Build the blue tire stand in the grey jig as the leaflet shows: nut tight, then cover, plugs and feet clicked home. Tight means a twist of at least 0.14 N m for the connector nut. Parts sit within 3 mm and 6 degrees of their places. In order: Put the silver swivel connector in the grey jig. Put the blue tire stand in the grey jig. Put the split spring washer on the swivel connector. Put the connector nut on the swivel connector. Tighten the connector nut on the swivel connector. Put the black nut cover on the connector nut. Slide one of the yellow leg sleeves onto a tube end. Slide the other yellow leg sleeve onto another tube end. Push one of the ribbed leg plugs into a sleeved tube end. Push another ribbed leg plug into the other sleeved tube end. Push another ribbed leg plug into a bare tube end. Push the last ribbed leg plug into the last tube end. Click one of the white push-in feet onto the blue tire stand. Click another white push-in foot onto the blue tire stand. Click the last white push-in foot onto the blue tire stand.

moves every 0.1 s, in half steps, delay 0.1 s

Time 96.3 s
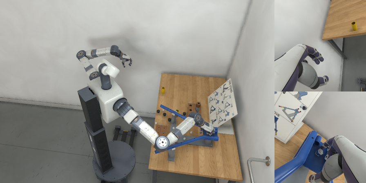C543 R625865515508600499598492484055t515500625i515595625m507543574r490540566l479539559e531831469 L467829688500600500411500455040t515481625i523426625m507426625r490460566l479461559e366804690

R485502500
R482500488
R480500487
R477500492i500497501
R478500502i500495501
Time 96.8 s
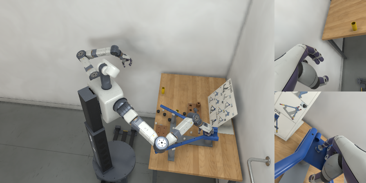C543 R621866514509600498598491483057t515500625i515599624m507543574r490540566l479539559e529829466 L467829688500600499411500455040t515481625i523425625m507426625r490460566l479461559e366804690

R480500510i500493502
R484500519i501491502
R490500525i502491502
R500502529i503492501
R508502529
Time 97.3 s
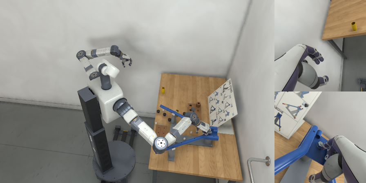C543 R618865516509600498598491482052t515500625i512589626m507543574r490540566l479539559e529828465 L467829687500600500411500455040t515481625i523426625m507426625r490460566l479461559e366804690

R517504524i504500500
R521504517i504506500
R523502500i502508500
R518498489i500507500
R512500482i499505499
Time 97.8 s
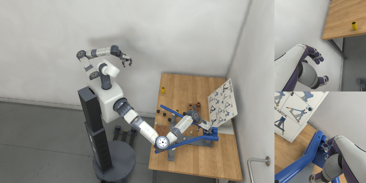C543 R622866519508600499598492484054t515500625i518593626m507543574r490540566l479539559e531832469 L467829688500600499411500455040t515481625i523425625m507426625r490460566l479461559e365804690

R507500479
R499500475i498502499
R493500473
R484500480i497499500
R478500487i497496501
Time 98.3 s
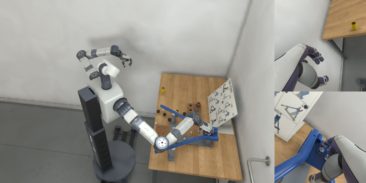C543 R622866514508600499598491484057t515500625i517599624m507543574r490540566l479539559e529829466 L467829688500600499411500455040t515481625i523425625m507426625r490460566l479461559e366804690

R478500502i497494501
R480500512i499493501
R487500520i500494501
R492500525i502494501
R499502527i503495501
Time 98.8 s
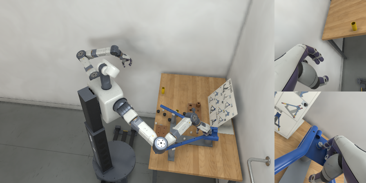C543 R618866516509600498598491483054t515500625i511594625m507543574r490540566l479539559e528828464 L467829687500600500411500455040t515481625i523425625m507426625r490460566l479461559e366804690

R507502527i504497501
R516504527i505499501
R520504526
R522506521i506503500
R523508516i506507500
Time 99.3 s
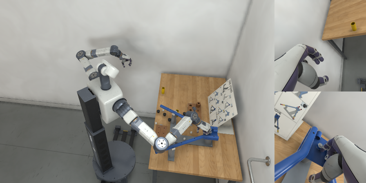C543 R620865516509600497597491480049t515500625i512584626m507543574r490540566l479539559e530831468 L466829687501600500411501455040t515481625i523426625m507426625r490460566l479461559e366804690

R521508509i506511500
R518508503i507515500
R508506500i508515499
R496504493i508507499
R484500488i502500500
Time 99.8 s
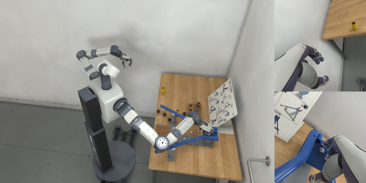C543 R623866516508600498598492483057t515500625i520599625m507543574r490540566l479539559e530830467 L467829688500600499411500455040t515481625i523425625m507426625r490460566l479461559e365804690

R480498487i498497500
R481500497i496493501
R482500509i496490502e495482489
R483500519i497488502e499496498
R488500524i498486502e504508507
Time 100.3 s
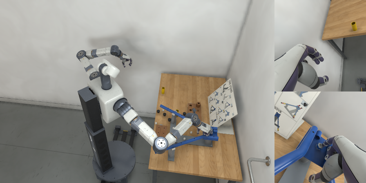C543 R619866515509600498598491483058t515500625i514602624m507543574r490540566l479539559e528826464 L467829688500600500411500455040t515481625i523425625m507426625r490460566l479461559e366804690

R495502528i500485503
R504502530i503485503
R512502530
R516504529i505489502
R519506524i505492501
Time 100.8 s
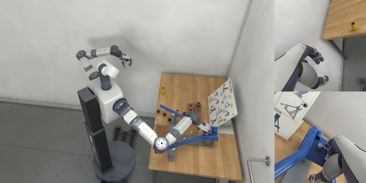C543 R620865516509600497597491480052t515500625i512590626m507543574r490540566l479539559e530831467 L466829687500600500411500455040t515481625i523426625m507426625r490460566l479461559e366803690

R518506520i506495501
R516506512i506498501
R509506504i507497501
R497502490i506494501
R486498481
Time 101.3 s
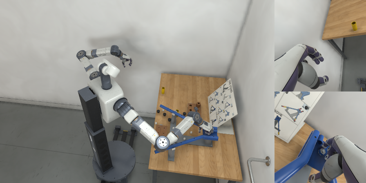C543 R623866517508600498598491483054t515500625i518592626m507543574r490540566l479539559e531831468 L467830688500600499411500455040t515481625i523425625m507426625r490460566l479461559e365803690

R481500483
R480502489i498495501
R478502502i497492501
R478500512
R481500520i499489501
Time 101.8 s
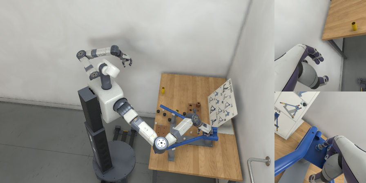C543 R619866514509600498598491483056t515500625i516597625m507543574r490540566l479539559e528827464 L467829688500600500411500455040t515481625i523426625m507426625r490460566l479461559e366803690

R489498526i501489501
R498500530
R508500529
R516502520i502503501
R520502511i500506500
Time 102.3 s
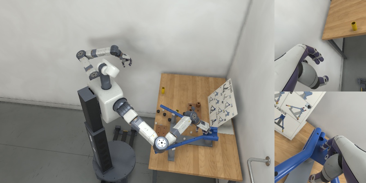C543 R619866520508600499598492484050t515500625i517585626m507543574r490540566l479539559e530831467 L467829688500600499411500455040t515481625i523425625m507426625r490460566l479461559e365803690

R520500499i499508500
R518500489i498509499
R514500482i498507499
R508500475i497506498
R501500473
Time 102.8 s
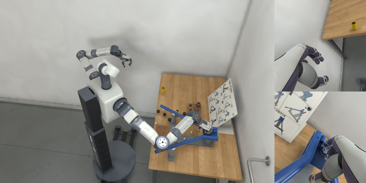C543 R623866518508600499598492484056t515500625i516597625m507543574r490540566l479539559e531832469 L467829688500600499411500455040t515481625i523425625m507426625r490460566l479461559e365803690

R491500474
R483500484i499498500
R481500493
R480500503i500496501
R482500511i501496501
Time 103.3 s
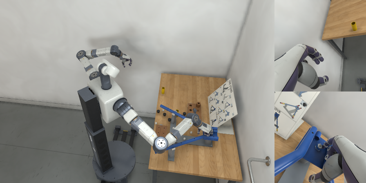C543 R620866514509600499598491483057t515500625i513598624m507543574r490540566l479539559e528827464 L467829688500600500411500455040t515481625i523426625m507426625r490460566l479461559e366803690

R486500518i502495502
R492500525i503493502
R500500529i504493502
R507502527i505493501
R514502527i506495501
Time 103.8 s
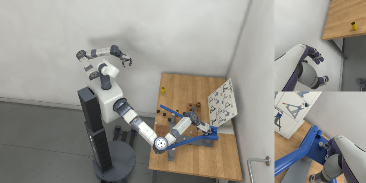C543 R618866516509600498598491481054t515500625i511594625m507543574r490540566l479539559e529830466 L467829687500600500411500455040t515481625i523426625m507426625r490460566l479461559e366803690

R520504528
R521504523i507499501
R522506519i507502501
R518506520i508505501
Ri508508500
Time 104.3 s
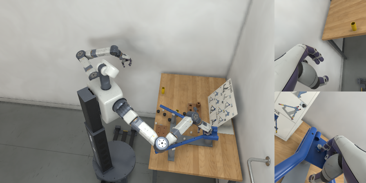C543 R622866515509600497597491480052t515500625i512590626m507543574r490540566l479539559e531832469 L466829687501600500411500455040t515481625i523426625m507426625r490460566l479461559e366803690

Ri510505500
hold
Ri498499500
Ri495500500
Ri495500500
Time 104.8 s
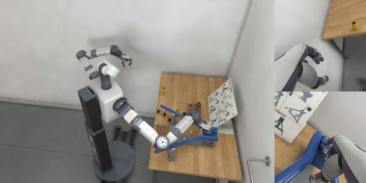C543 R622866519509600499598491483055t515500625i518595626m507543574r490540566l479539559e531833470 L466829688500600500411500455040t515481625i523425625m507426625r490460566l479461559e365803690

R501502496
R500500494i498499500
Ri498498500
R498500494
hold
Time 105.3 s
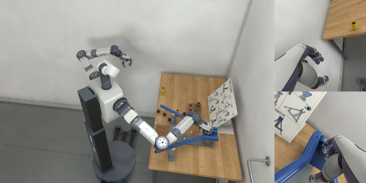C543 R623866518508600499598492484055t515500625i516596626m507543574r490540566l479539559e531832469 L467829688500600499411500455040t515481625i523425625m507426625r490460566l479461559e365803690

Ri497497500
hold
hold
Ri498496500
R502500491
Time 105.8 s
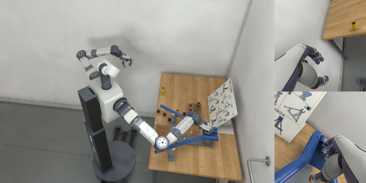C543 R623866518508600499598492484055t515500625i515596625m507543574r490540566l479539559e531832469 L467829688500600499411500455040t515481625i523426625m507426625r490460566l479461559e365803690

R506500484i498495500
R511498478
R514498482i498496500
R513498488
Ri501501500
